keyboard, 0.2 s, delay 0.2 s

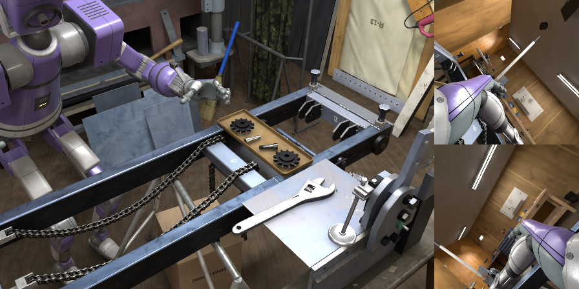R -462 548 672, 96 -12 26, 24 -16 -96, 72, tips 15 -12 123, 16 105 124, 6 44 76, -10 40 69. L -46 627 1031, -10 -17 -98, -97 22 6, 96, tips 15 12 123, 21 -106 124, 4 -106 125, -13 -107 122. Base. Camera 1555, -1 61 79, 100 1 0

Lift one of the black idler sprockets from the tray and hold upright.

R> d2 r15 s2
